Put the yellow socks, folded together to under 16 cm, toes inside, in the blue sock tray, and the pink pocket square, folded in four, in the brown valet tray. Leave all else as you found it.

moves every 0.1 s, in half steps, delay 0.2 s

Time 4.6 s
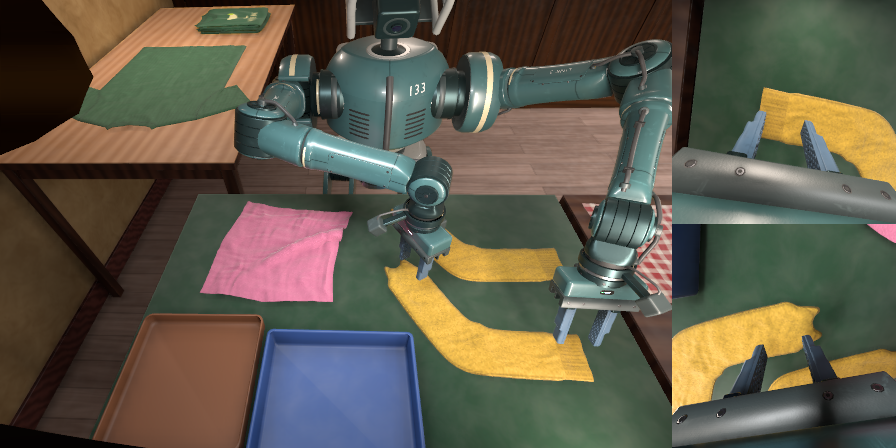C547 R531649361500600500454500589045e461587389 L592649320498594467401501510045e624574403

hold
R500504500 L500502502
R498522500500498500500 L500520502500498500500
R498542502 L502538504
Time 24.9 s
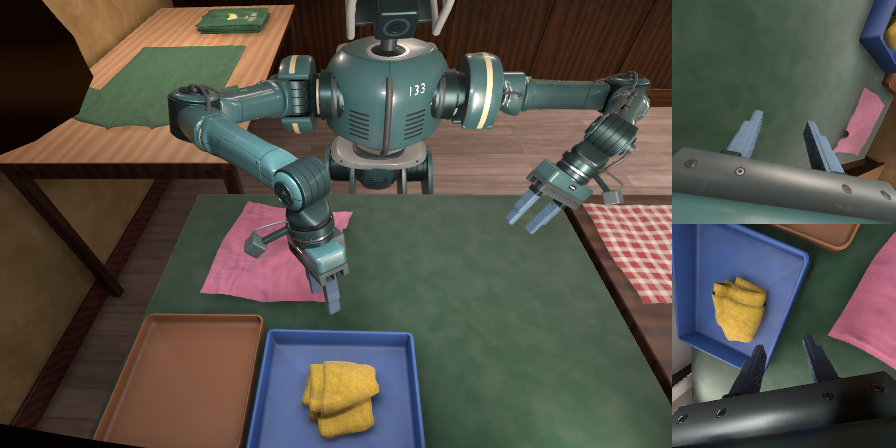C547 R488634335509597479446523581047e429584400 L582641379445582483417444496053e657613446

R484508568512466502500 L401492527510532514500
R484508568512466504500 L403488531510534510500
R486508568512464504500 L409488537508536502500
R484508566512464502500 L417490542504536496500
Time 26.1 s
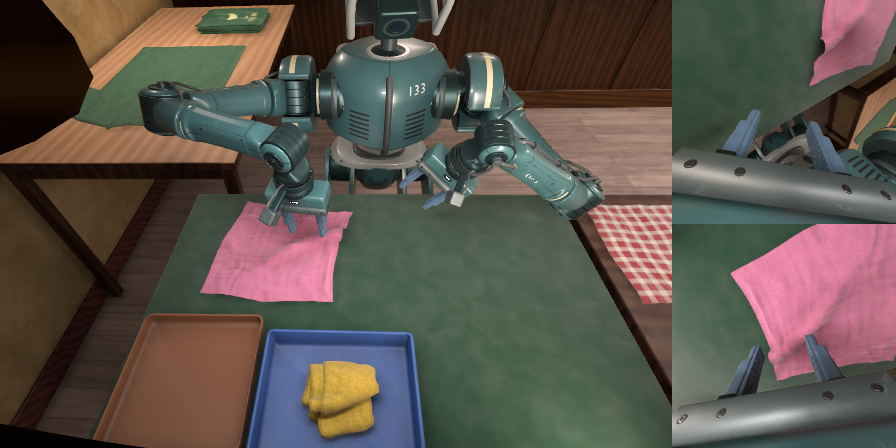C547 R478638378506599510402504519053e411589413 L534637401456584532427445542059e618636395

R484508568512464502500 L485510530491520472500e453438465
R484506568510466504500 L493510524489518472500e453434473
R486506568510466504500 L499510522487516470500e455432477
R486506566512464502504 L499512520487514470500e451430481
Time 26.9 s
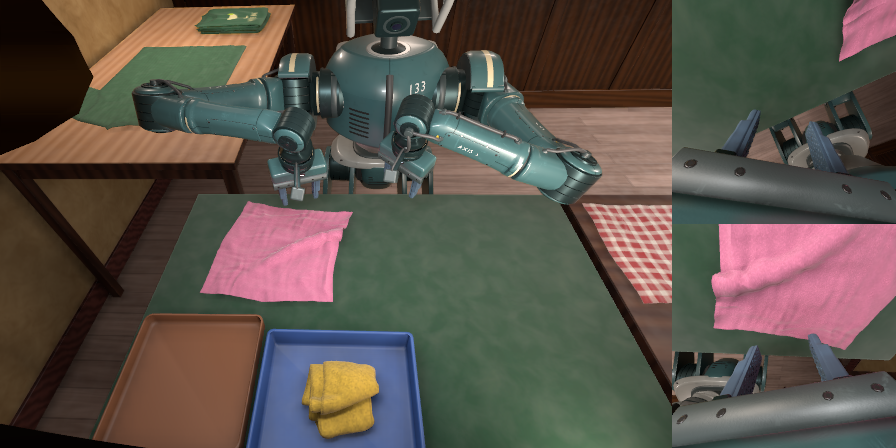C547 R471641407491596525406500467060e405591419 L529642413504597524427487567059e597610382

R498500516 L502502502496502494500
R500500506 L500500500498500498500
L500500500
hold
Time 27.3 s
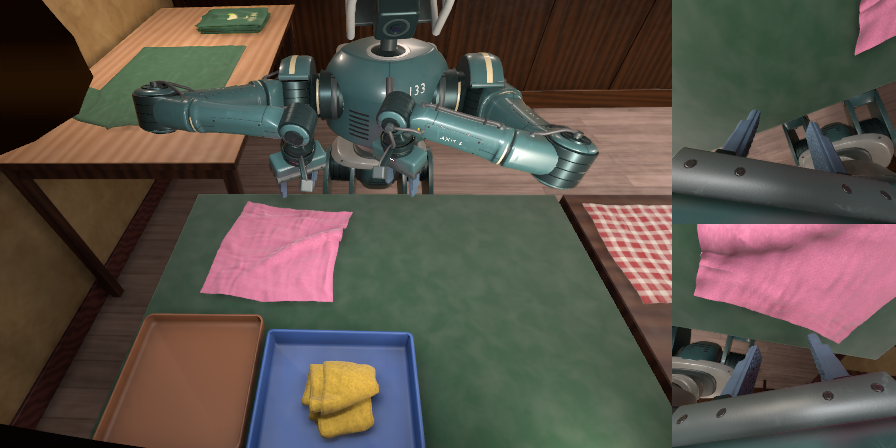C547 R469642414486595528411500454060e404592420 L530643414517597517430500571059e592601381

hold
B501495495
B503488486
B506480477
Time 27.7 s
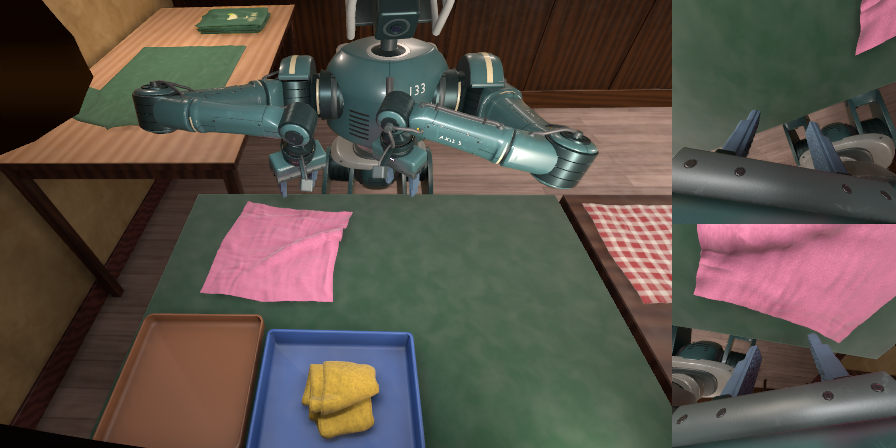C547 R469642415486595528411500454060e404592420 L530643414517597516430500571059e592601381

B508473470
B509470466
B509469465
B509471467
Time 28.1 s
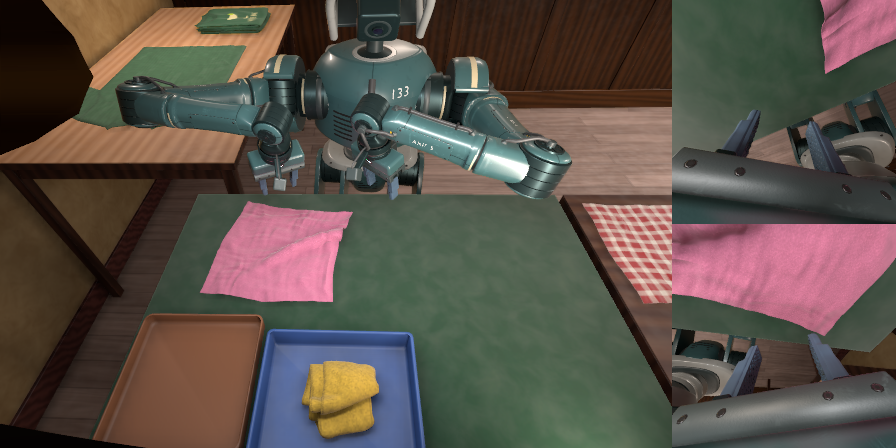C547 R455642417488595529408500461060e394592426 L516643412518597515435500576059e578601375

B507476473
B505484481
B502492490
hold
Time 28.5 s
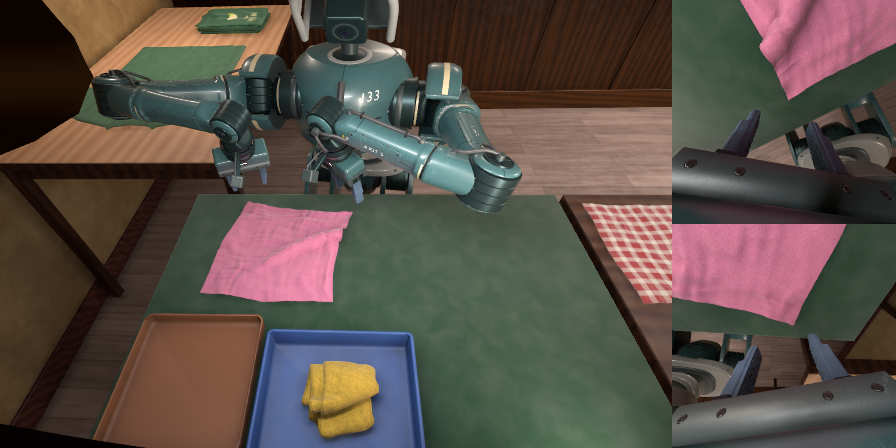C547 R439643421491595530405500470060e377592436 L499643410520597514442500582059e556601368

hold
hold
hold
hold
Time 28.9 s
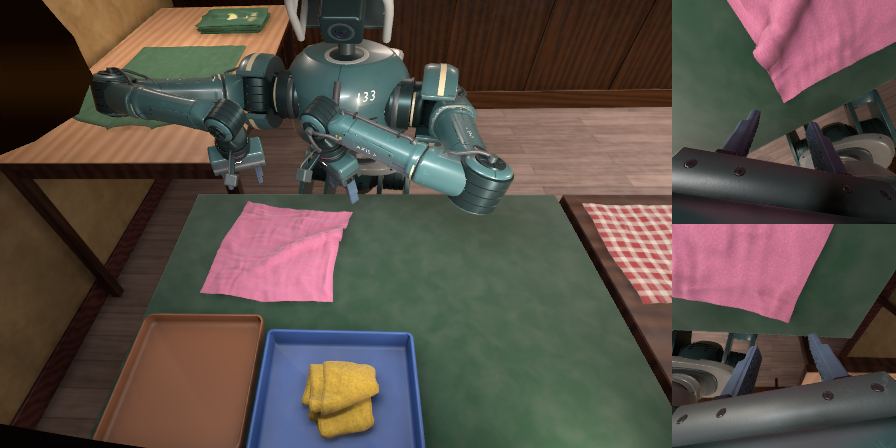C547 R437642421491595530404500471060e374592438 L497643410520597513443500582059e552601367

R500518500 L500518500e502492502
R498538502 L500538500e506492501
R497558505 L500558500500502500500e502510500
R497568505 L500570500
R496564503 L502566500
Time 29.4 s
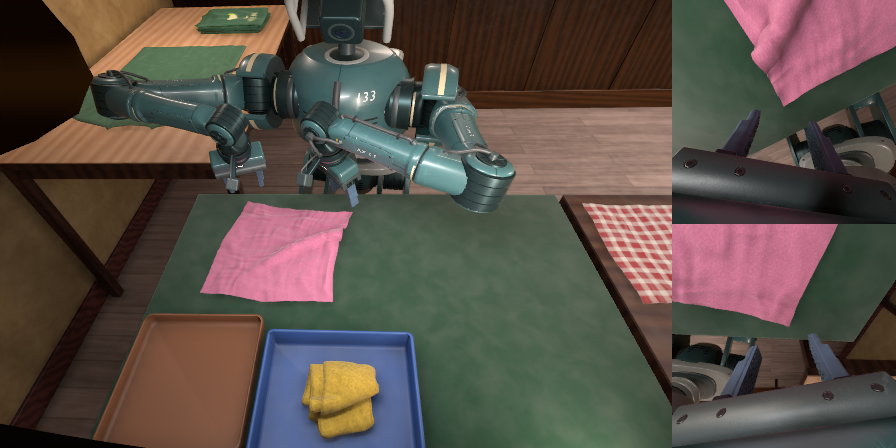C547 R437646421491595530404500471060e374594438 L497647410520597513443500582059e553600367

R496552503 L502552498
R498538502 L500536500500500500500
R500526500 L500526500
L500514500
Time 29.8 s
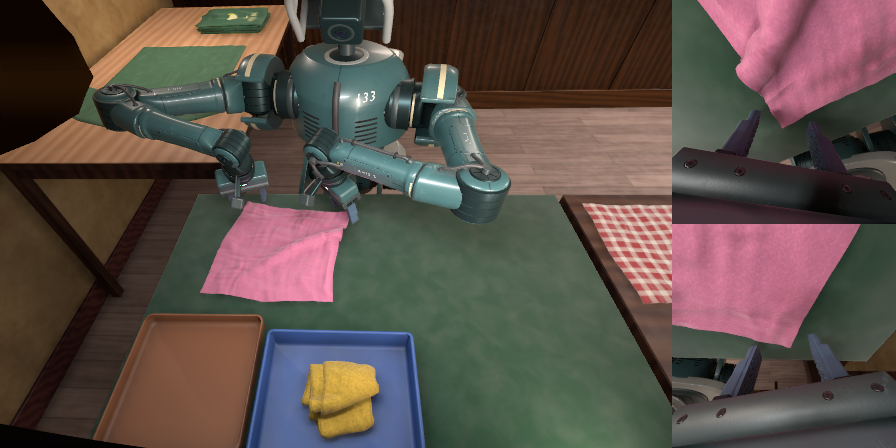C547 R436660422491595530404500471060e373600437 L498660410520597513444500583059e553607367

R500504500
hold
hold
R502506500498502500460 L498506502502500500460
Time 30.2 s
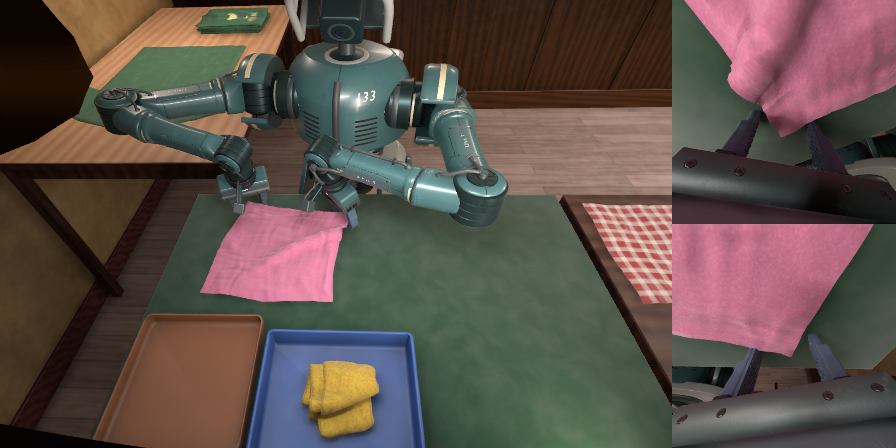C547 R436662422491595530404500471060e373602437 L498663410520597513444500583059e553608367

R504508501498502500460 L497506505502500500460
R508506501500500502460 L495506507502500502460
R506504501500500502460 L493504509502500502460
R504506501500500502490 L492506513502502500490
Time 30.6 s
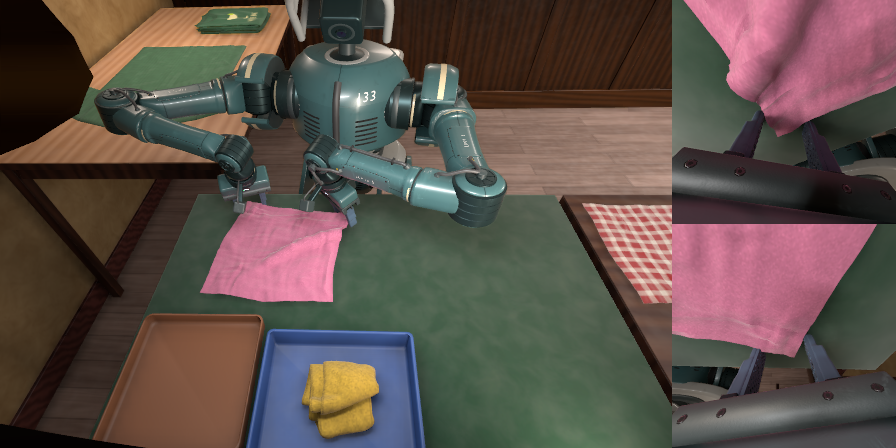C547 R437662422492595529404501471045e373602438 L497663410520597513444501583045e552608367

R507508503498500502490 L490506516502502500490
R507506503499500504490 L490506516502500502490
R504506501500500502493 L492504513502500502490
R502506502500500502495e507492491 L494506511502500500491
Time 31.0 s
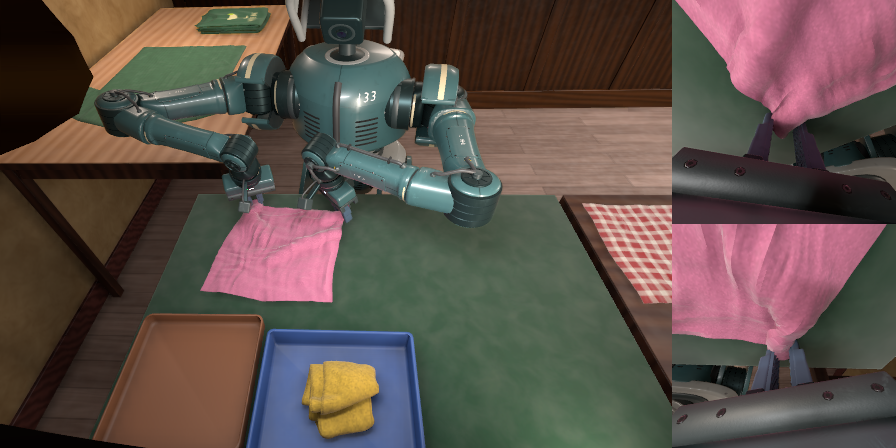C547 R440662423492595529404501471011e374602435 L496663412520597513444501583021e550608367

R505508503500500502495e505492491 L493506509502500500493
Re503498493
R500506502 L499504504502500502495
hold
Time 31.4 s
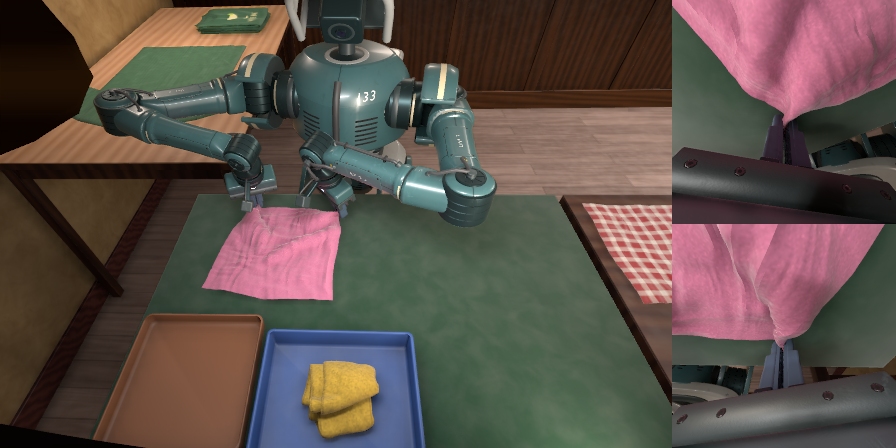C547 R441662423491595529404500471002e375600433 L495663413521597513444501583005e548608367

hold
R500484498502500500500 L498482500
R497458492504498497500 L497456496504498499500
R496426484504496497500 L495424491506496499500
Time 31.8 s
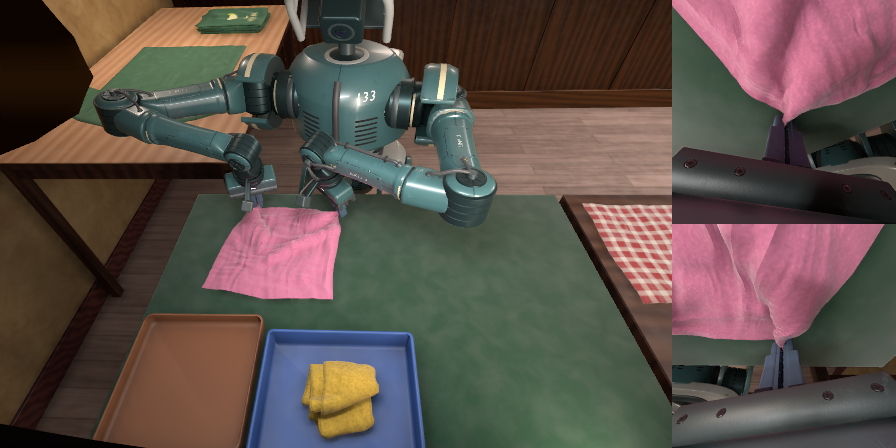C547 R441662423491595530404500471002e375600433 L495663414520597513444500583002e548608367

R495404481506494499500 L494402489506494499500
R495394479506494501500e510452499 L496394488506494499500
R493392479506494499500e514452500 L496394486508494499500e512422512
R492394475506494499500e516452498 L493394483508494499500e513420516
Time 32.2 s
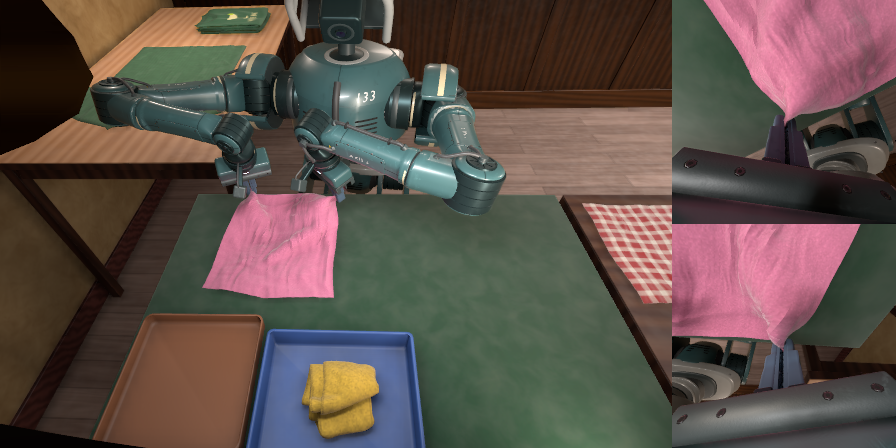C547 R440645420491594532405502468002e376595434 L494646412520597517441497581002e550601367

R494396471508494499500e521448493 L493394481506494499500e511424521
R492398463508494499500e527448488 L494398475506494499500e511430523
R492400457506494501500e536428499 L495400468506496499500e507444521
R493402453506494501500e553394516 L495404464506496499500e504448524
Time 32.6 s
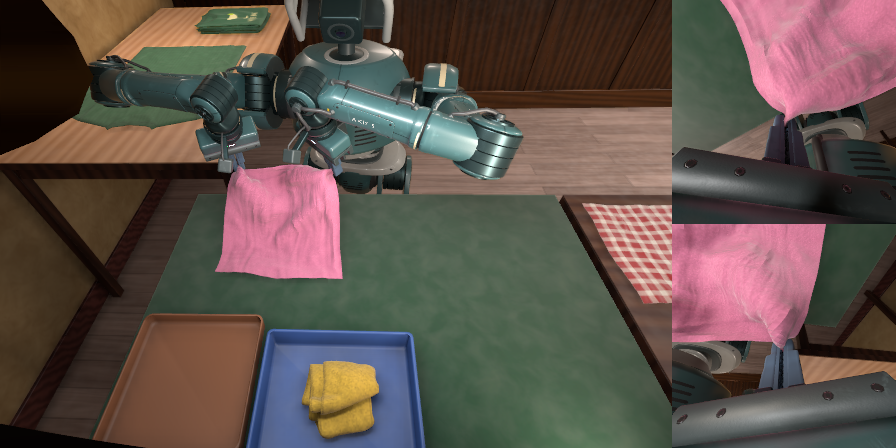C547 R438623414490593537407504464002e379584434 L493623408520595523438494578002e552586370

R493404451506494499500e571372532 L494408462506494499500e500446526
R492414449506494499500e588376534 L494416460506494499500e495456521
R490434449504494499500e595398524 L494434460506496499500e495460523
R492486461e553458500 L495488466e501482510
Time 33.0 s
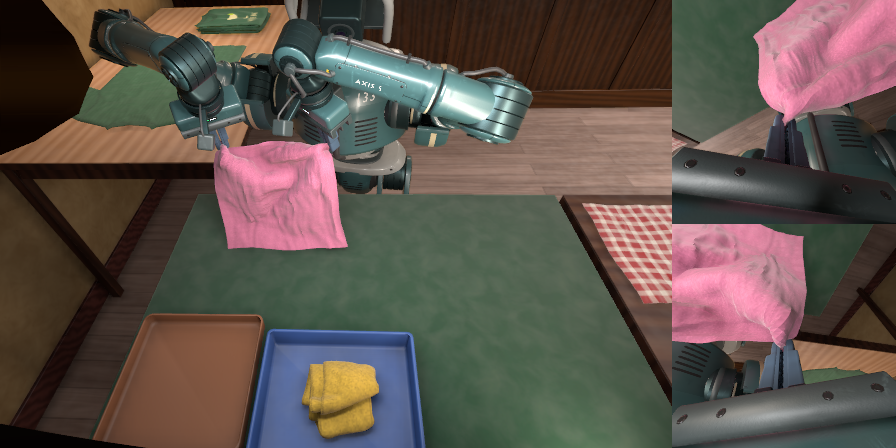C547 R437602404489591541408507460002e390564436 L492602400519594528434491575002e553573375

R496540472e498516476 L496542474500498500500e509514493
R496574470498498500500 L496572470498498500500e509534480
R497578464496500501500 L499578464496498501500e509536480
R500574458494500501500 L500576458494500501500e510530484
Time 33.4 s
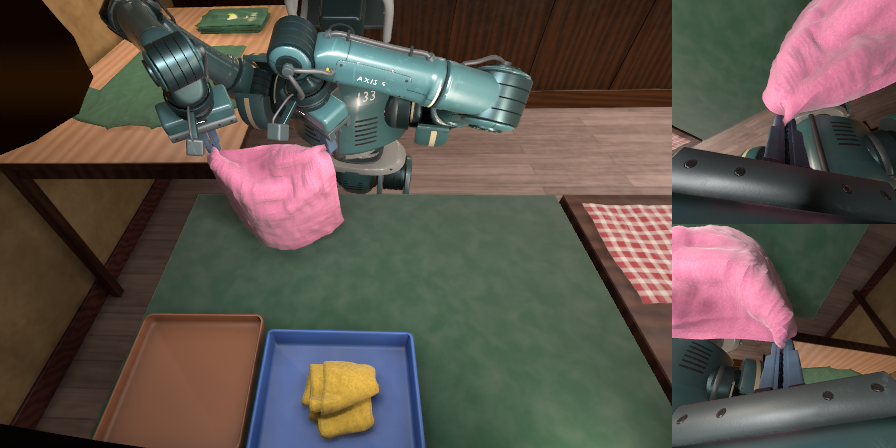C547 R435602396488590542409508458002e401553437 L491603393519593531433490574002e553570377

R499574450492500501500e491544453 L496574448492500501500e507516493
R495570440492500501500e492550449 L495570440492500501500e503514493
R495566436494500501500e505540453 L497564436494500501500e499522490
R497562436494500501500e518532455 L498562434494500501500
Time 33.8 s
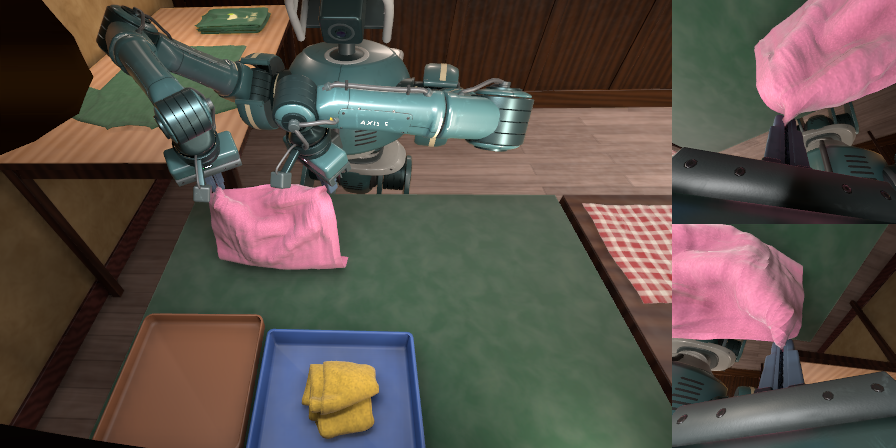C547 R435618386488592538409505458002e400560428 L490619383519595527433493574002e554576374

R497560438494500501500 L499560436494500501500
R496550448494500501500 L496548448494500501500
R499536464e502534473 L497534464
R499518482e496526484 L499518482
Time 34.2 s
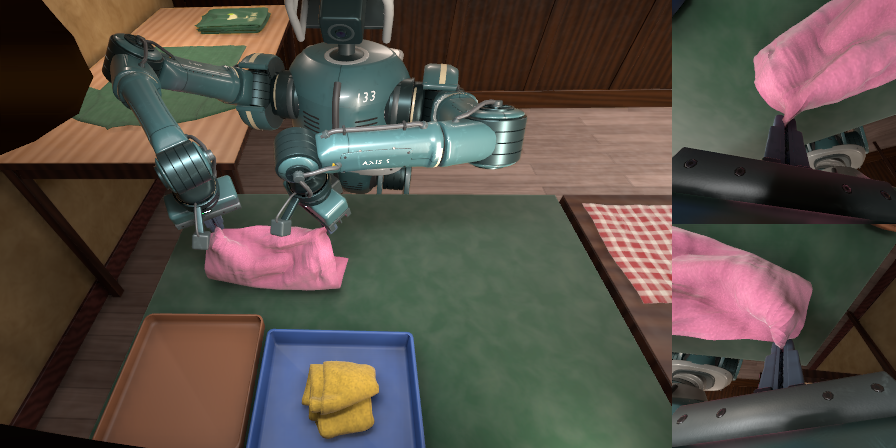C547 R434631372487593535409503458002e402569418 L490632369518595523433495574002e554582372

R499506494498500500500 L499506494498500500500
L500500500
hold
hold
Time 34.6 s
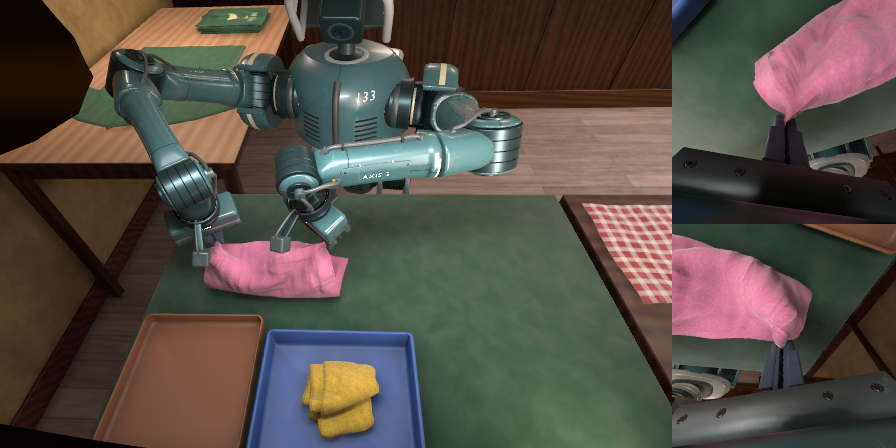C547 R434635369487593533409502458002e402574414 L489635366518596521433496574002e553584371

hold
R500498500
hold
hold
R502500500
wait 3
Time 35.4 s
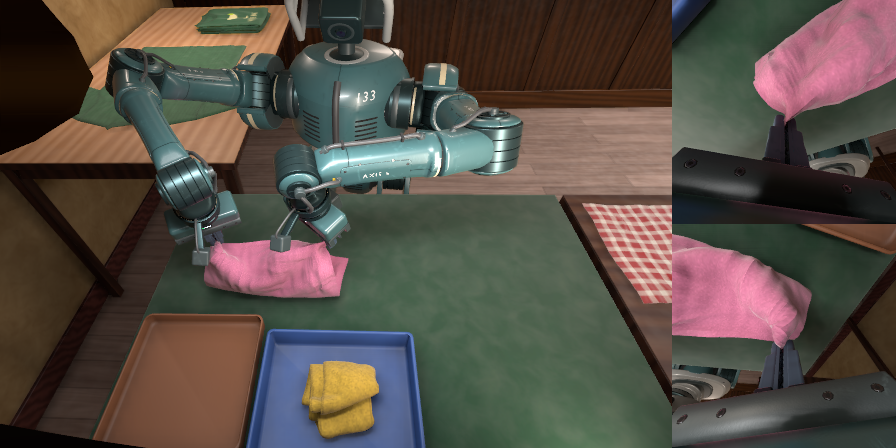C547 R434634369487593533409502458002e402573414 L489635366518596521433496574002e553584371

R502514516502508500500 L500514498500506500500
R505532532502516500500 L502530498502514500500
R504546542502522498500 L503546504502520500500
R507552546502522498500 L501552510502520500500
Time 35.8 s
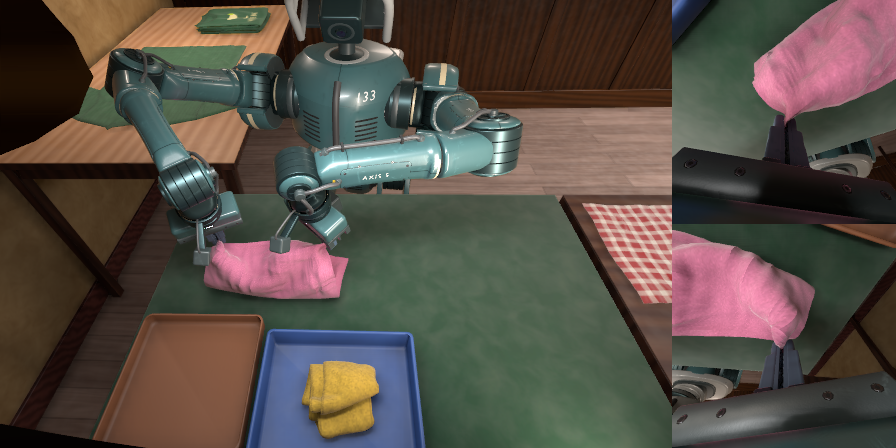C547 R435636371488593534408503461002e402574415 L489637366519596521436496576002e553585370

R507554546504514499500e467530511 L503554518502514500500
R506554542502506500500e471534506 L506554525502508500500
R508552537502504500500 L506552529
R507548533 L507550531502500500500e506514497
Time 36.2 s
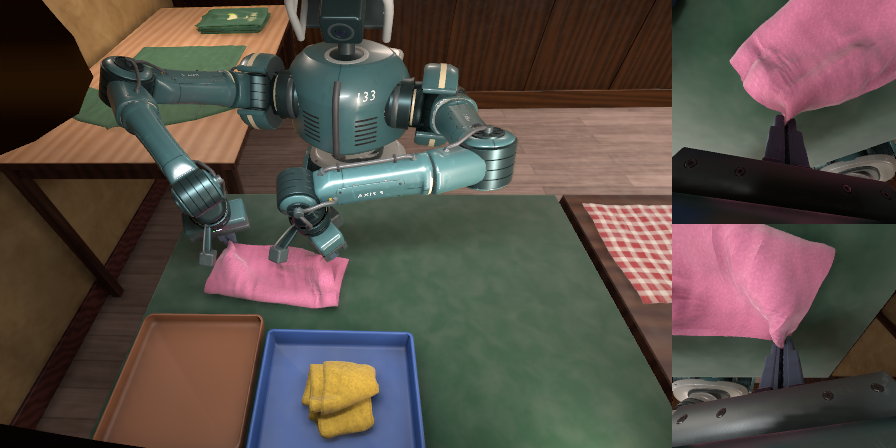C547 R436648380493593537404504473002e395578418 L490648369522595520446495584002e552590369

R504542526 L504544526e502514498
R503534518 L503532518
R501520510 L501518510
hold
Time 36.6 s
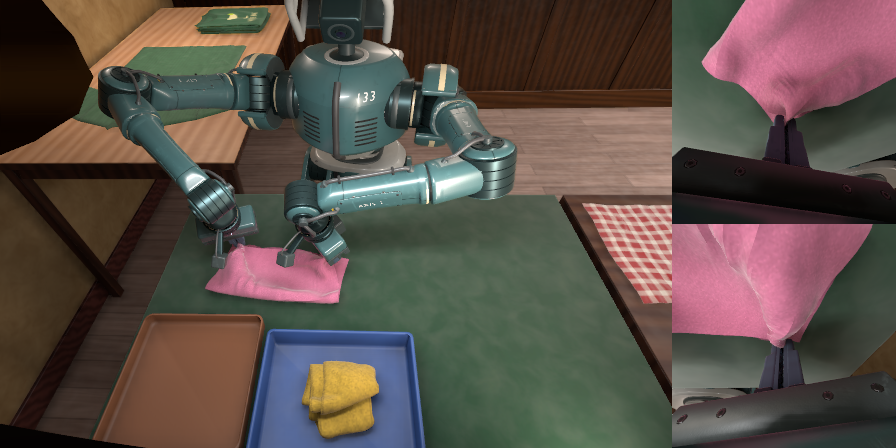C547 R437657387494593537403504474002e392583419 L491658374522595521446494584002e553594368

hold
hold
R500498500500500500511 L500500500500500500511
R500498502 L502500502
R499498504500498500527 L503498504500502498523
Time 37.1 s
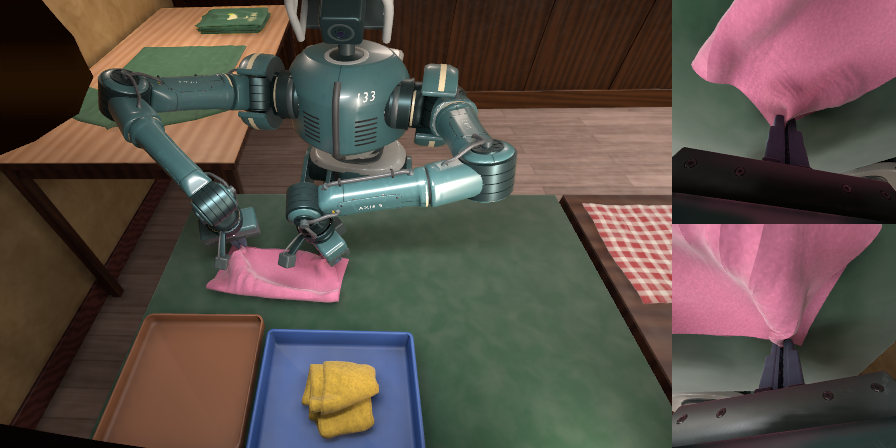C547 R437659387494593537403504474002e391584418 L491660375522595521446494584002e554595368

R497494505 L505494503
R497484507500500500517 L505486505500500500517
R496460511 L509462509498498502500
R497442508496502501503e493470523 L508442511494496503503
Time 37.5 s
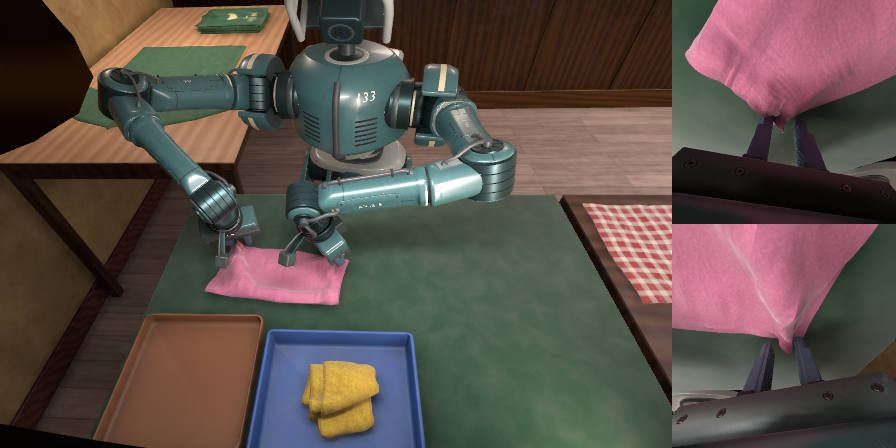C547 R437658388494593537404504474031e391584419 L492659376523595521447495584031e554595368

R508454489492508499500e504472512 L491452509489486506500
R521478467490514499500 L475476506483478509500
R528496455490516501500 L464496503481472511500
R530500455488516502500 L462500504479470511500
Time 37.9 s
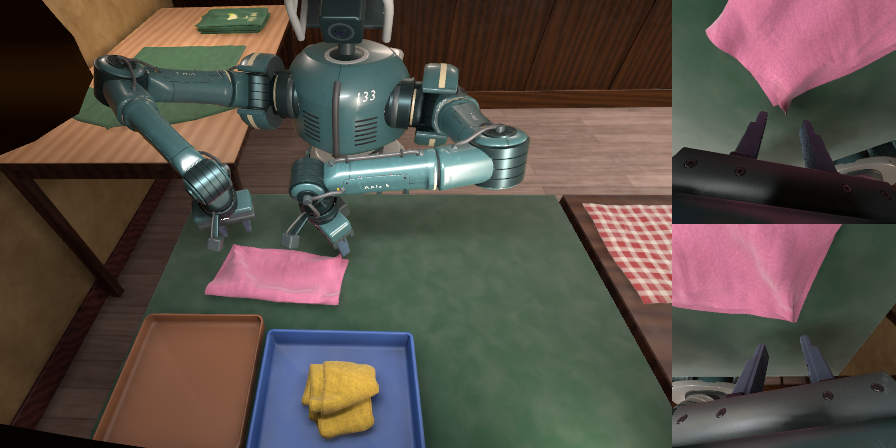C547 R437649389495594534403503476042e390579423 L492650378519597517442497582042e557589369

R529502453488516502500 L462502504479470511500
R527502453488516500504 L462502502479472511504
R529502453488516500500 L462502502479472511500
R529502453488514502500 L464502501479470511500
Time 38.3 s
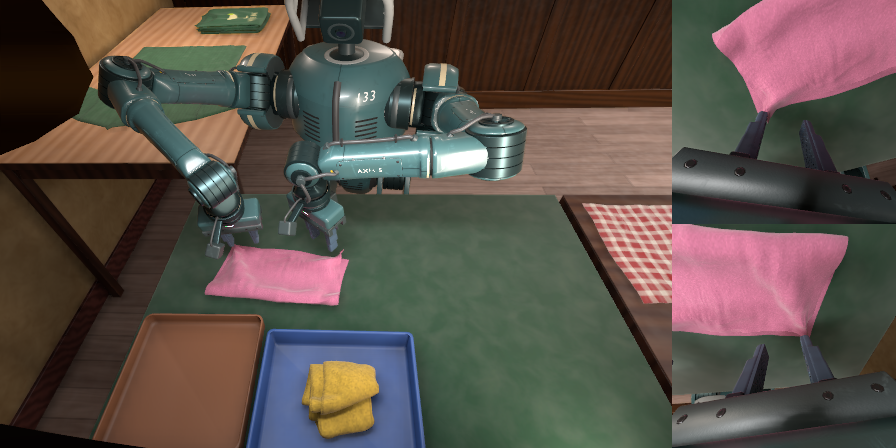C547 R443648379497596527401501488042e395578418 L484649378509599505426503568042e554586370

R529502453488514502500e529492479 L464502503480470513500e475478512
R528502455488516500503 L464502503480472513500e471476512
R527500453486516500500 L462500504479472511500
R529500453486516500500 L462500504481470511504
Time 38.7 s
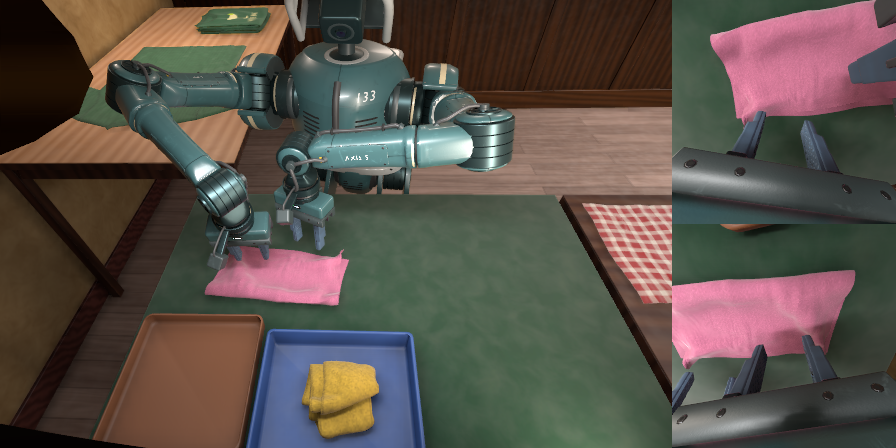C547 R450649369499598519400500499046e401578413 L476650379500600491413505549046e550582372

R530502455488516502500 L464502503481470511500
R526502458490514501500 L466502503481474511500
R519502467492510499500 L474500500485480508500
R515500478494508499500 L482500501489486508500
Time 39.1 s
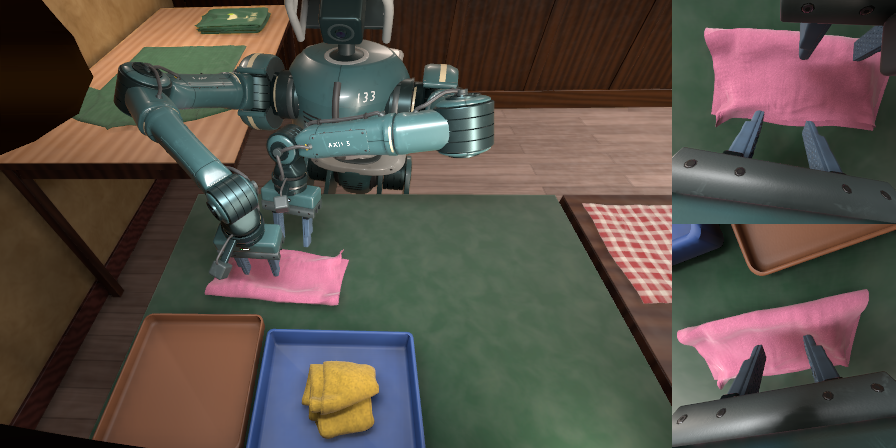C547 R456649359501600510401500511049e407578409 L468650380496597475404503529050e541578374

R508500489496504501500 L490500501495492505500
hold
hold
hold
